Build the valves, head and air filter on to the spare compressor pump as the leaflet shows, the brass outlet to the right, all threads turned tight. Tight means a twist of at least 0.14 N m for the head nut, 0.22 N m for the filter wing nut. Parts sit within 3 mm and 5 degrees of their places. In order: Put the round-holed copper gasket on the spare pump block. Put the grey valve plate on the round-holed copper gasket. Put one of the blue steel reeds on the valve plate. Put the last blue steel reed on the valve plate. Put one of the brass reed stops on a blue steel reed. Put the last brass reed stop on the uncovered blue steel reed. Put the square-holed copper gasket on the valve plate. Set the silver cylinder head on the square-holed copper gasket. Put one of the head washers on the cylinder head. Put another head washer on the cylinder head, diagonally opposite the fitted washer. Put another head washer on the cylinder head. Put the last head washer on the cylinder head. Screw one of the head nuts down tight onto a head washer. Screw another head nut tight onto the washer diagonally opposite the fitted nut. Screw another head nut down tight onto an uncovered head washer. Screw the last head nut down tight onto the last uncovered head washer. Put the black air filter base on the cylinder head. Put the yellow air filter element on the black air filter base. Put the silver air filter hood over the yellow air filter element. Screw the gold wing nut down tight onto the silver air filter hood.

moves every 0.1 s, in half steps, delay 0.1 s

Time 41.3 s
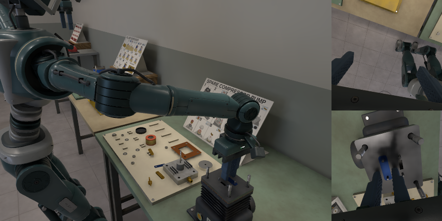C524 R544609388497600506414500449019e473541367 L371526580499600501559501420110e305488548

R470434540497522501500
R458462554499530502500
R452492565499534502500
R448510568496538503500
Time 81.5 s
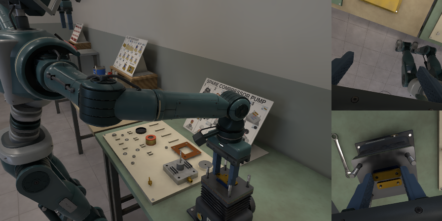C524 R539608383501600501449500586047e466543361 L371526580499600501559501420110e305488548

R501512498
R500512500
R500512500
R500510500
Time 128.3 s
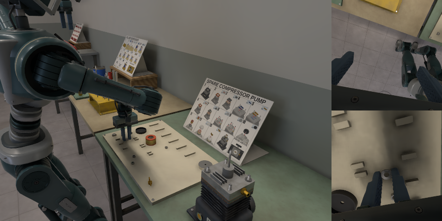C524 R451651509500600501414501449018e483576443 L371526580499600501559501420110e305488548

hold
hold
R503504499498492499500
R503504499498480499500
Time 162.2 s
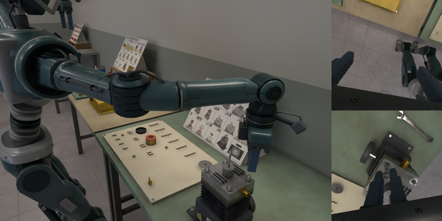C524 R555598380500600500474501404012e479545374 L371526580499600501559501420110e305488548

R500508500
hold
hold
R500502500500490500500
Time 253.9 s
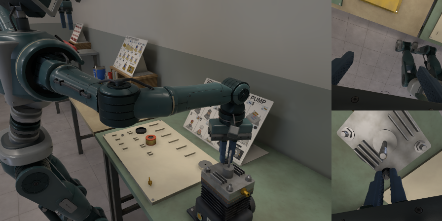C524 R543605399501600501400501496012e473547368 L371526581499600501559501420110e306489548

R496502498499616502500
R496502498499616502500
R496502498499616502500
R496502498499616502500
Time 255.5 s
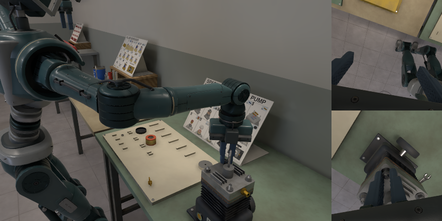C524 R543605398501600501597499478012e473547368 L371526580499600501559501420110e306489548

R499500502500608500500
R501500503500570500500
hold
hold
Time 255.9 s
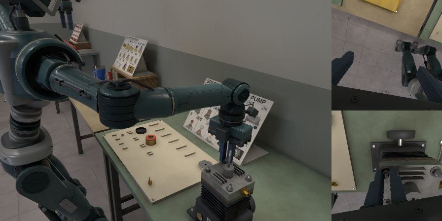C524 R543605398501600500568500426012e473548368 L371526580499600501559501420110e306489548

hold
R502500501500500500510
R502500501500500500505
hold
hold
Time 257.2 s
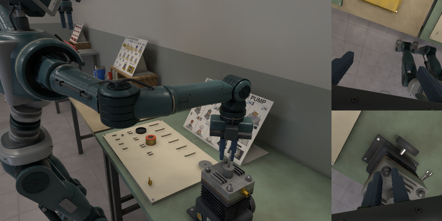C524 R543603398500600501600500491017e473548368 L371526580499600501559501420110e306489548

R500500500500384500500
R500502500500384500500
R500502500500384500500
R500500500500384500500
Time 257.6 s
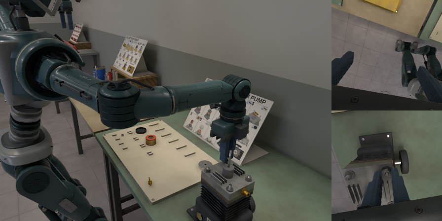C524 R543603398501600501574499567017e473548368 L371526580499600501559501420110e306489548

R500498500500386500500
R500500500500386500500
R500500500500386500500
R500500500500384500500
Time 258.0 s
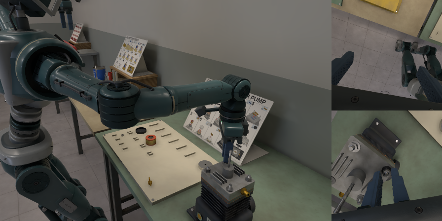C524 R543603398501600500501500600017e473548368 L371526580499600501559501420110e306489548

R500500500500384500500
R500500500500384500500
R500500500500386500500
R500500500500386500500
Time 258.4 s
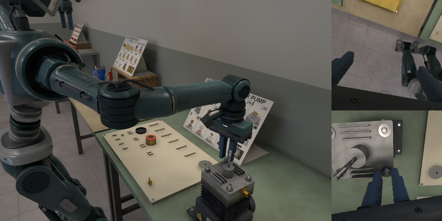C524 R543603398501600500427500568017e473548368 L371526580499600501559501420110e306489548

R500500500500386500500
R500500500500384500500
R500500500500384500500e501494498
R500500500500384500500
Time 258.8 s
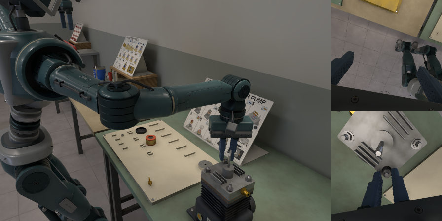C524 R543603398501600500400501493017e473548368 L371526580499600501559501420110e306489548

R500500500500386500500
R498500499499386502500
R500504500499400502500
R500514500500428500500
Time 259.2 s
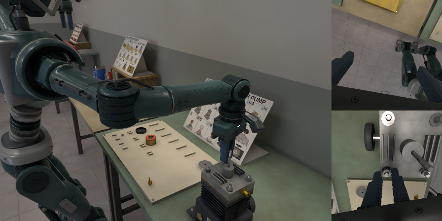C524 R543603398501600501430501429017e473547368 L371526580499600501559501420110e306489548

R500516500500460500500
R500508500500484500500
R500502500
hold
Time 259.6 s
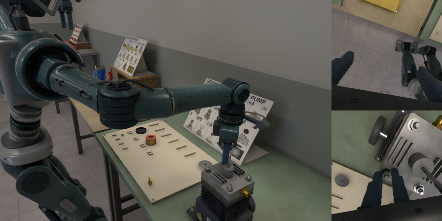C524 R543605398501600500468501405017e473548368 L371526580499600501559501420110e306489548

hold
R500500500500500500483
hold
hold
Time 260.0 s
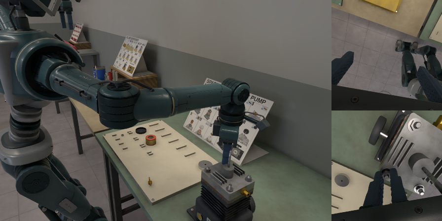C524 R543605398501600501468501405013e473548368 L371526580499600501559501420110e306489548

hold
R500500500500524500500
R500500500500568500500
R500500500500600500500
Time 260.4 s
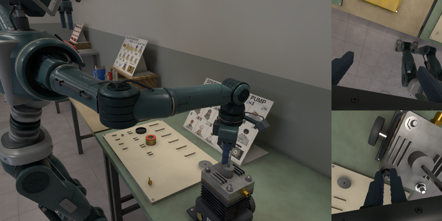C524 R543605398501600501457501410012e473548368 L371526580499600501559501420110e306489548

R500500500500610500500
R500500500500612500500
R500500500500612500500
R500500500500612500500
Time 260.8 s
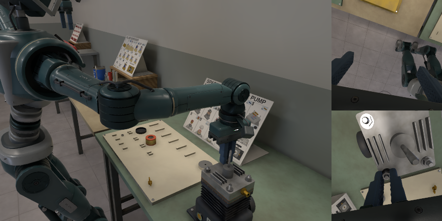C524 R543605398501600500406501467012e473548368 L371526580499600501559501420110e306489548

R500500500500612500500
R498500499500612500500
R498500499500612500500
R498500499500614500500
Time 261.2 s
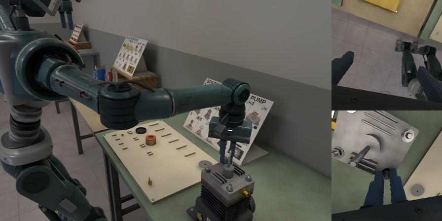C524 R543605398501600501410500544012e473548368 L371526580499600501559501420110e306489548

R498500499500614500500e501494498
R498500499500612500500
R498500499500612500500
R498500499500614500500
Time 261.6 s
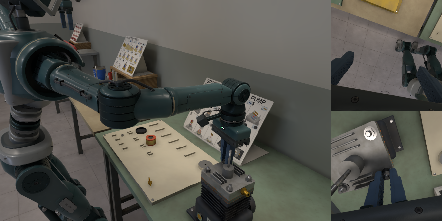C524 R543605398501600501461500592012e473548368 L371526580499600501559501420110e306489548

R498500499500614500500
R498500499500612500500
R498500499500612500500
R498500499500612500500
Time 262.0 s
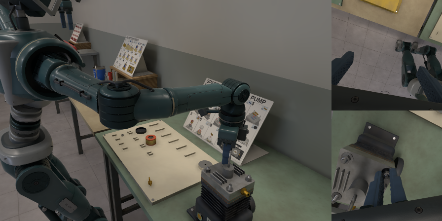C524 R543605398501600501549499587012e473548368 L371526580499600501559501420110e306489548

R500500500499612502500
R500500500501612503500
R500500500500614500500
R500500500500612500500
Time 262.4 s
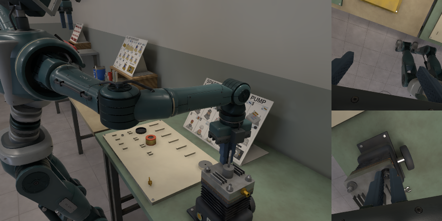C524 R543605398501600501597499526012e473548368 L371526580499600501559501420110e306489548

R500498500500612500500
R500498500500612500500
R500498500500614500500
R500498500500590500500
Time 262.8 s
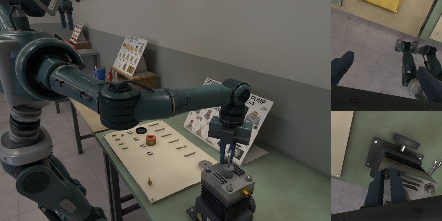C524 R543605398500600500590500457012e473549368 L371526580499600501559501420110e306489548

R500498500500546500500
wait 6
R500496500
hold
hold
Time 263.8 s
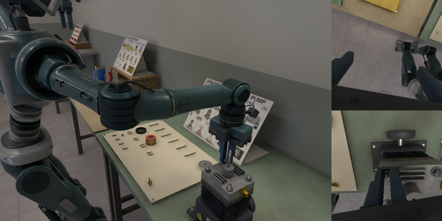C524 R543605398500600501566500425012e473549368 L371526580499600501559501420110e306489548

R500496500500500500510
R500496500500500500505
R500498500
hold
R500498500500492500500
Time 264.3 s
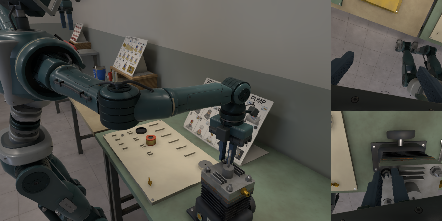C524 R543605398501600501566500425017e473549368 L371526580499600501559501420110e306489548

R500488500500476500500
R500484500500448500500
R500490500500416500500
R500500500500394500500e499494497
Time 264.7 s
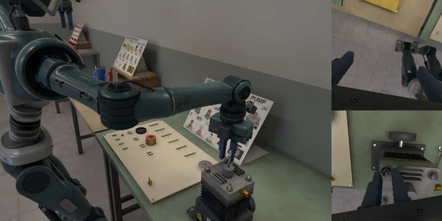C524 R543603398500600501579500438017e473548368 L371526580499600501559501420110e306489548

R500502500500386500500
R500500500500386500500
R500500500500384500500
R500500500500384500500
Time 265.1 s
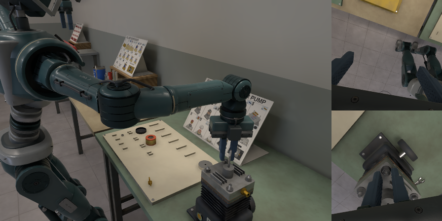C524 R543603398500600501599500512017e473548368 L371526580499600501559501420110e306489548

R500500500500386500500
R499500502500386500500
R499500502501386498500
R500500500500384500500
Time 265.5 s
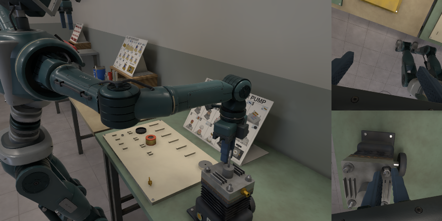C524 R543603398500600500559499581017e474548368 L371526580499600501559501420110e306489548

R501500498500386500500
R500500500500384500500
R500500500500386500500
R500500500500384500500
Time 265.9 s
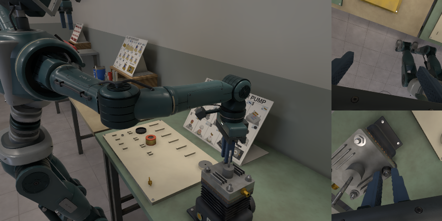C524 R543603398501600500480500598017e473548368 L371526580499600501559501420110e306489548

R500500500500384500500
R500500500500384500500
R500500500500386500500
R500500500500386500500e501494498
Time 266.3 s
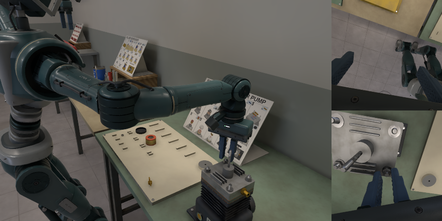C524 R543603398501600500415501552017e473548368 L371526580499600501559501420110e306489548

R500500500500384500500
R500500500500384500500
R500502500500384500500
R500500500500384500500
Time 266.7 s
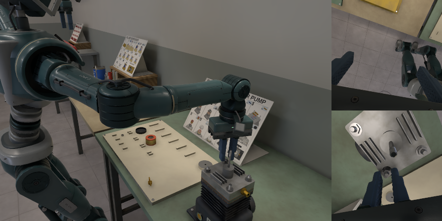C524 R543603398501600500404501473017e473547368 L371526580499600501559501420110e306489548

R500500500499384502500
R500504500499402502500
R500514500500430500500
R500514500500460500500
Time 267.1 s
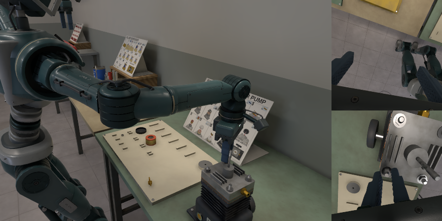C524 R543603398501600500452501413017e473548368 L371526580499600501559501420110e306489548

R500508500500482500500
hold
hold
hold
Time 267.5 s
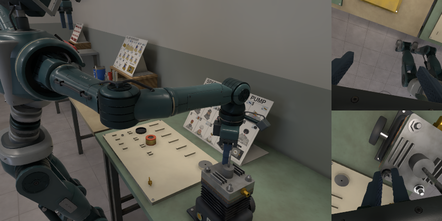C524 R543605398501600500469501405017e473548368 L371526580499600501559501420110e306489548

hold
hold
R500502500
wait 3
R500500500500500500483
hold
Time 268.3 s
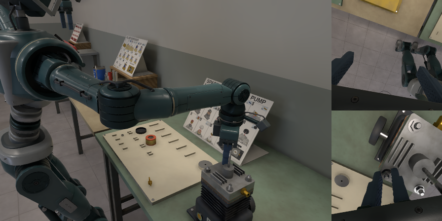C524 R543605398501600500468501405017e473548368 L371526580499600501559501420110e306489548

hold
hold
R500500500500524500500
R500500500500568500500
